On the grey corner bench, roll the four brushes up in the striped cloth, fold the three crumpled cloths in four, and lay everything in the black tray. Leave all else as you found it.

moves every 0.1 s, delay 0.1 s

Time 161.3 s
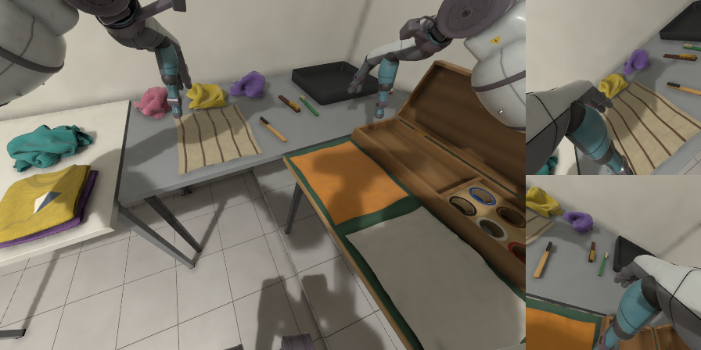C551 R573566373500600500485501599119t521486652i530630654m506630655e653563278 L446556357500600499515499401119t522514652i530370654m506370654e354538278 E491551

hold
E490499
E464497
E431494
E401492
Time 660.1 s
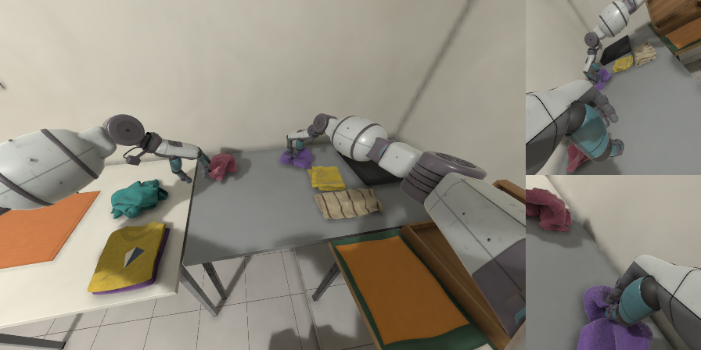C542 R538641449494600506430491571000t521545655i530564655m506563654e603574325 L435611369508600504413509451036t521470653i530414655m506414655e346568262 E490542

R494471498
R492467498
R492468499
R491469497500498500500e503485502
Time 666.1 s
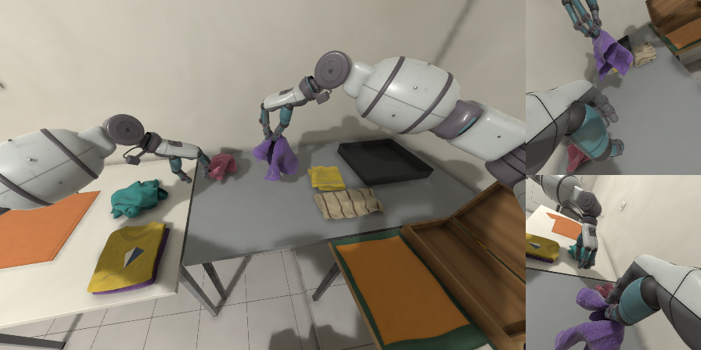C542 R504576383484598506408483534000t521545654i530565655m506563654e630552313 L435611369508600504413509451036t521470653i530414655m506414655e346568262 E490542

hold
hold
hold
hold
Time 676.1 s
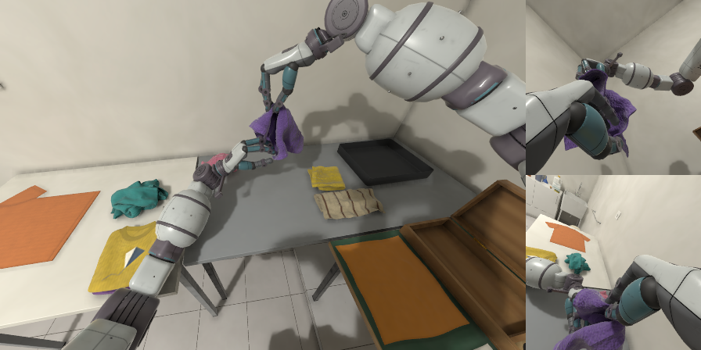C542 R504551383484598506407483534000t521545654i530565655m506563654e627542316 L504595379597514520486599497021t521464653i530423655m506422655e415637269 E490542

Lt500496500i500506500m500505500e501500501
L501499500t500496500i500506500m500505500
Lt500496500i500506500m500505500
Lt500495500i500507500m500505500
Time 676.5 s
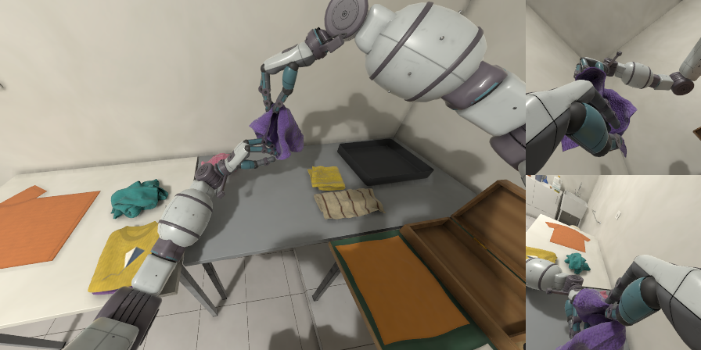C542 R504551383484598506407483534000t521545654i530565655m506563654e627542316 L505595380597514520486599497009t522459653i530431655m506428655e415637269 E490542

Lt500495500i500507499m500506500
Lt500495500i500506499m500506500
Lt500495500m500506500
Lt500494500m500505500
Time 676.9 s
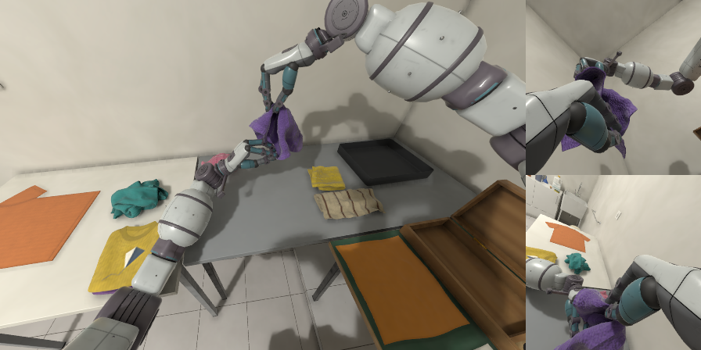C542 R504551383484598506407483534000t521545654i530565655m506563654e627542316 L505595380597514520486599497000t522454654i530437655m506435655e415637269 E490542

Lt500494500
Lt500492499
Lt501490497i499505498m500503498
Lt503478491i499514494m500507496
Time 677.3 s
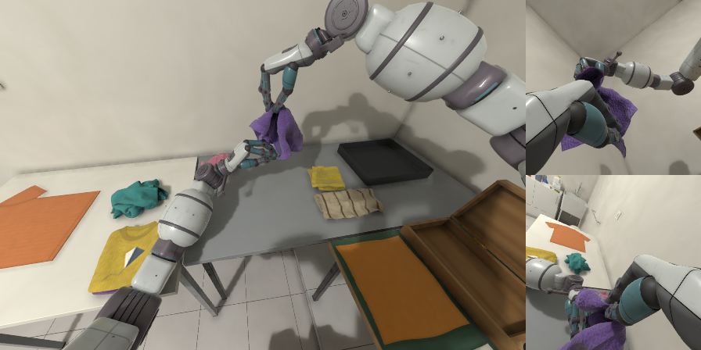C542 R504551383484598506407483534000t521545654i530565655m506563654e627542316 L505595380597514520486599497000t521452655i530438655m506439655e415637269 E490542

Lt505466485i498522490m501511494
Lt506463483i498523489m501511494
hold
Lm502509495
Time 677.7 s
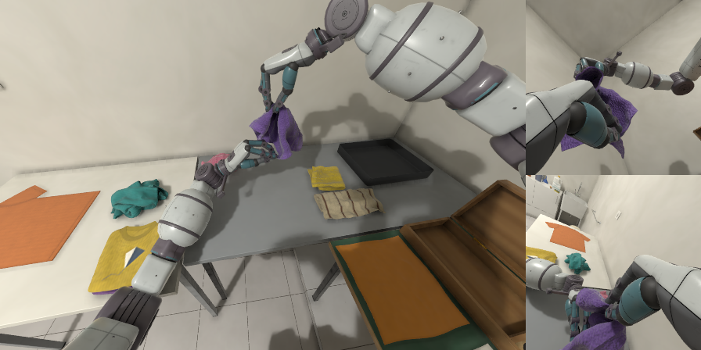C542 R504551383484598506407483534000t521545654i530565655m506563654e627542316 L505595380597514520486599497000t519449653i530440654m505442653e415637269 E490542

Lm503508495
hold
hold
hold
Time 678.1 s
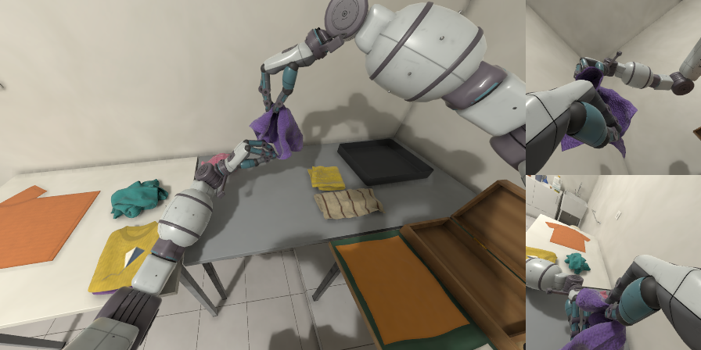C542 R504551383484598506407483534000t521545654i530565655m506563654e627542316 L505595380597514520486599497000t520449653i530440654m507441654e415637269 E490542

L493500499500499500500t505469486i499518492m500507495
L486499497500499502500t503490495i500499500m499492500
L477498494499499503500t502514500i500483502m499481502e476496492
R499500500 L472496492499498504500t502524501i501475500m499470504
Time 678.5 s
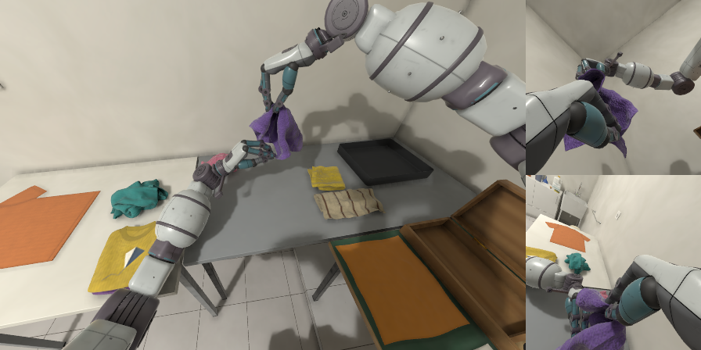C542 R504551383484598506407482534000t521545654i530565655m506563654e626542316 L503595379597515521485599497000t520448653i529437655m507439653e413637268 E490542

L469496491499498505500t501524502m499480501
R500501500 L470495491499498506500t500512500i500487499m499490499
R500502500 L470494491497497508500e461488487
R500503500 L471494491496495511500m500499499e453481486
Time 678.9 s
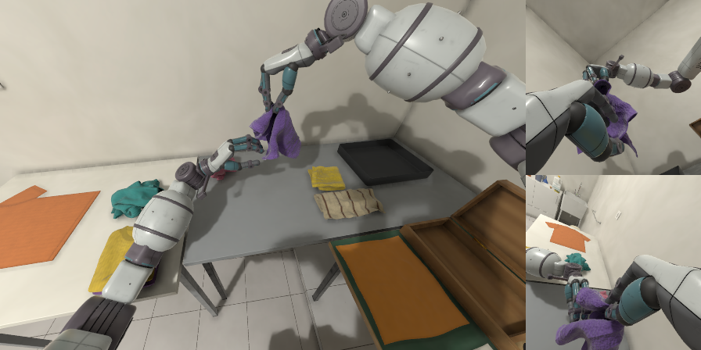C542 R504552383484598506407482534000t521545654i530565655m506563654e627542316 L490594376595523523478597495038t521472654i530413655m506413655e401635263 E490542

R498505500 L471492490495494513500e448475486
R497506500 L471491489495494514500e448470486
R497509501 L471490488495494514500e449466487
R497510501 L472489489495495513500e450461487
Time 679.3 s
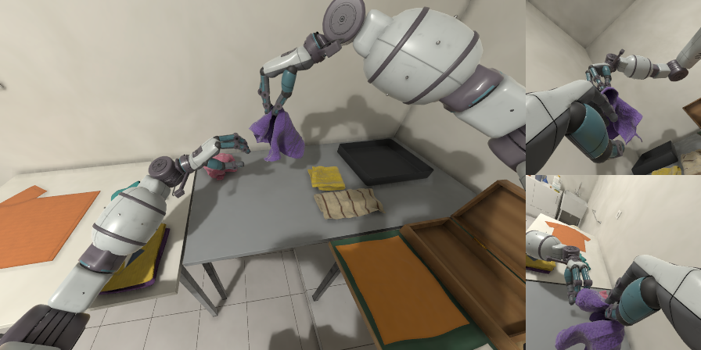C542 R504554383484598506407483534000t521545654i530565655m506563654e627543316 L478592372587541528461591485040t522472653i530412655m506412654e380625257 E490542

R496513501 L473491489494495513500e453458488
R495513501 L474491489494494514500
R495514500 L475492488495494514500
R496514500 L476493488495494514500
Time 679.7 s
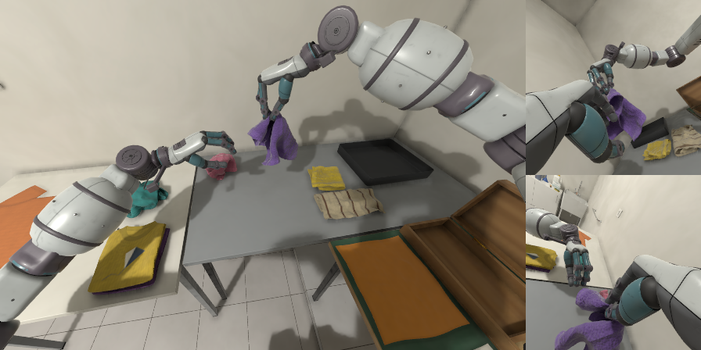C542 R502559384484598506407483534000t521545654i530565655m506563654e626545316 L466588367574560531446580474040t521472653i530412655m506412654e359607252 E490542

R496514500500501500500 L477496488494495514500
R496515501 L477498489494494513500
R495517501500500500500 L477503489493494511500e477463486
R494518500 L478508488493494510500
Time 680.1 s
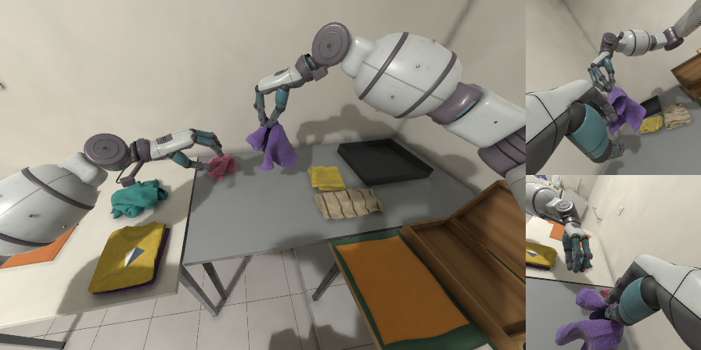C542 R500565384484598506408483534000t521545654i530565655m506563654e626548316 L455587362557576531434565463040t521472653i530412655m506412654e346589246 E490542

R494520500 L480514488493494510500
R494522500 L481518488493494510500
R494525500e499507500 L481521488493495511500
R493525501 L482524488493495510500
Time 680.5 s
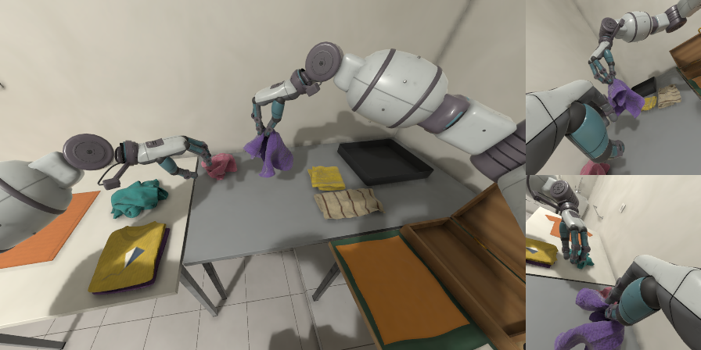C542 R498573384484599506408483534000t521545654i530565655m506563654e625551317 L445593357543586527429551451040t521472653i530412655m506412654e339578240 E490542

R494523501 L485524489494495509500
R494520500 L487521491495495508500
R496515500 L491516493496496506500
R497511499 L494512494497498504500
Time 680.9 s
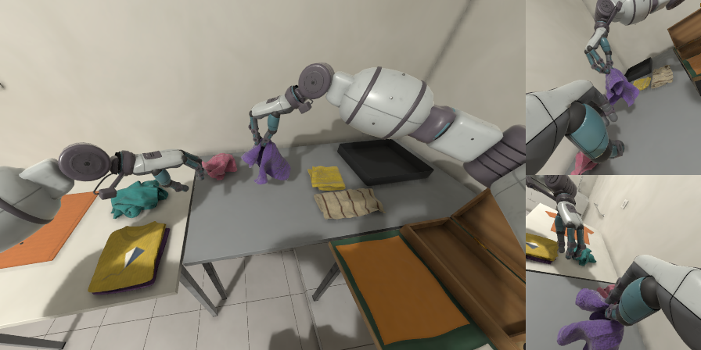C542 R495583384484598506408483534000t521545654i530565655m506563654e624555317 L438603352529593522427536441040t521472653i530412655m506412654e336573236 E490542

R498506499 L497507497498499503500
R499501500
hold
hold
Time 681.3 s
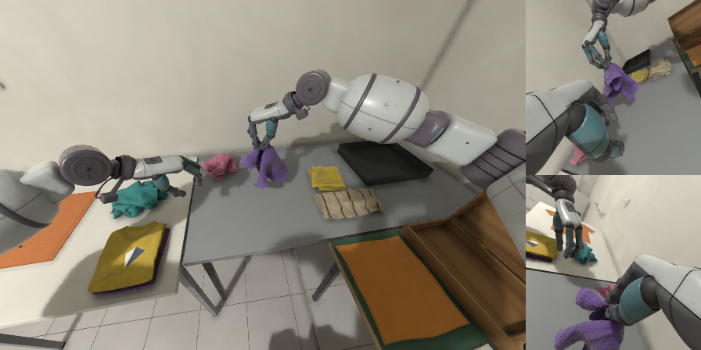C542 R494586384484598506408483534000t521545654i530565655m506563654e623556317 L436607351524595520427531439040t521472653i530412655m506412654e336573235 E490542

hold
hold
hold
hold
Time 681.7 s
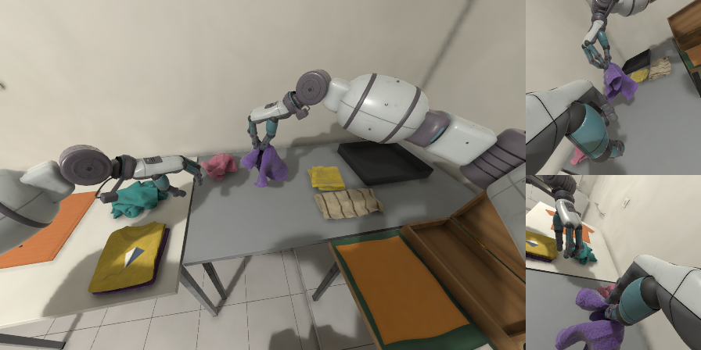C542 R494586384484598506408483534000t521545654i530565655m506563654e623556317 L436607351524595520427531439040t521472653i530412655m506412654e336573235 E490542

hold
hold
hold
hold
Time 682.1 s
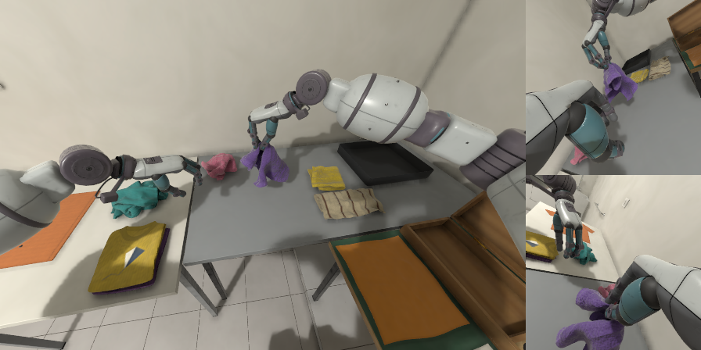C542 R494586384484598506408483534000t521545654i530565655m506563654e623556317 L436607351524595520427531439040t521472653i530412655m506412654e336573235 E490542

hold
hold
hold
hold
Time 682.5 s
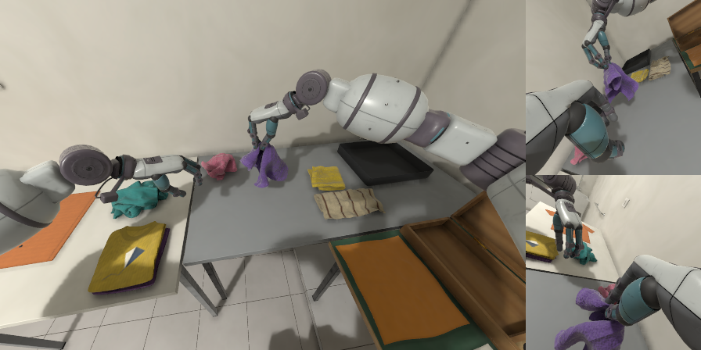C542 R494586384484598506408483534000t521545654i530565655m506563654e623556317 L436607351524595520427531439040t521472653i530412655m506412654e336573235 E490542

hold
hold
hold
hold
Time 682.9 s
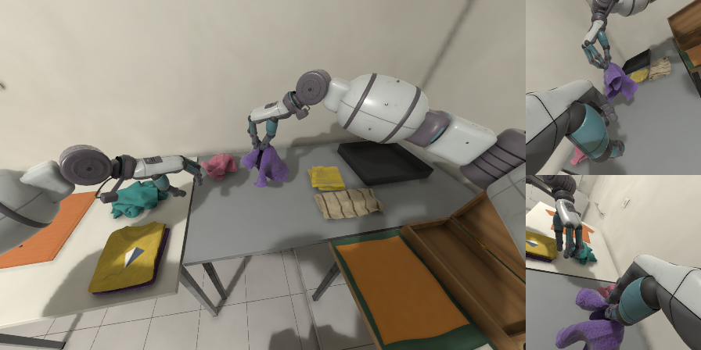C542 R494586384484598506408483534000t521545654i530565655m506563654e623556317 L436607351524595520427531439040t521472653i530412655m506412654e336573235 E490542

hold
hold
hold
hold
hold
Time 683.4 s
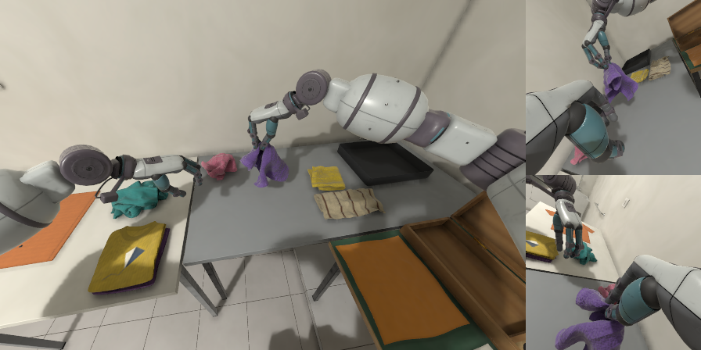C542 R494586384484598506408483534000t521545654i530565655m506563654e623556317 L436607351524595520427531439040t521472653i530412655m506412654e336573235 E490542

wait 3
R500504498
R500509496
R501516494500500499500
R502519493e504503496
R502521493499500499500
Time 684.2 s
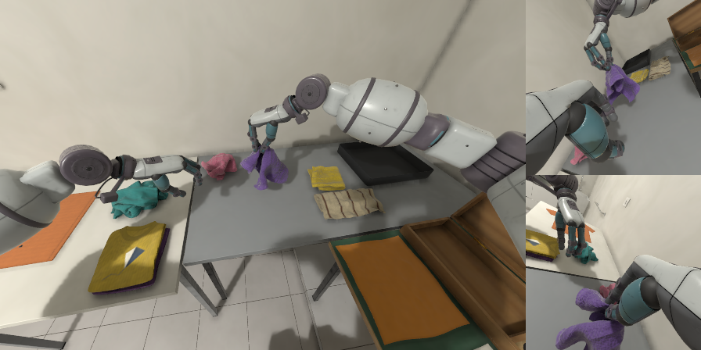C542 R494590382484599506407483534000t521545654i530565655m506563654e624558316 L436607351524595520427531439040t521472653i530412655m506412654e336573235 E490542

R501521493499500499500
R501522493
R501521494500500499500
R501522495
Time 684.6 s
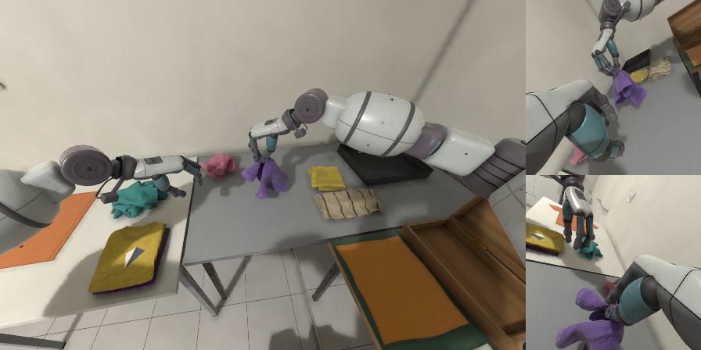C542 R495599379485599505407485534000t521545654i530565655m506563654e626561315 L436607351524595520427531439040t521472653i530412655m506412654e336573235 E490542

R500521496500500499500
R500522497499500499500
R500522498499500499500e499504500
R501522498500500499500
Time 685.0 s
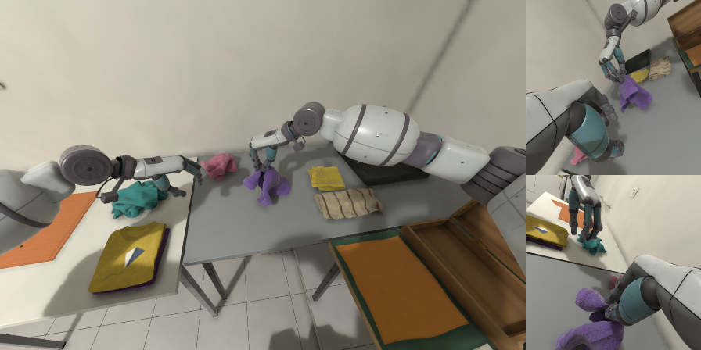C542 R495608377487599504407486534000t521545654i530565655m506563654e626564314 L436607351524595520427531439040t521472653i530412655m506412654e336573235 E490542

R501521498500500499500
R501522498
R500522498500500499500
R501522499500500499500
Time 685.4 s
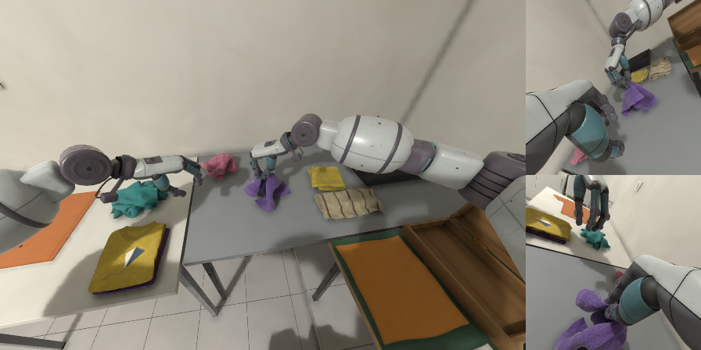C542 R495619376488599504407488534000t521545654i530565655m506563654e626568313 L436607351524595520427531439040t521472653i530412655m506412654e336573235 E490542

R501522498500500499500
R501522499
R501521499500500499500
R501522499e498505500
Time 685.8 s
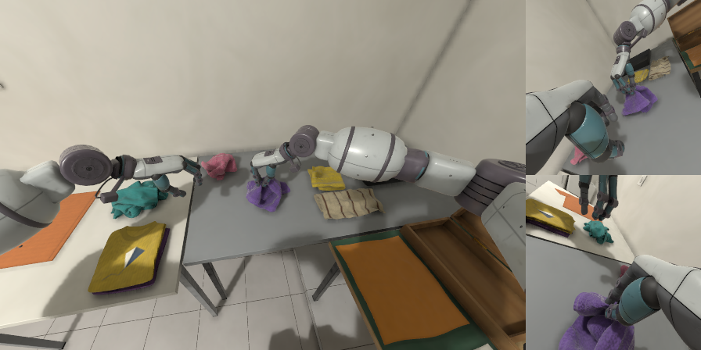C542 R496627376489599504407489534000t521545654i530565655m506563654e625571312 L436607351524595520427531439040t521472653i530412655m506412654e336573235 E490542

R501523499500500499500
R501522499500500499500
R501522499
R501520500
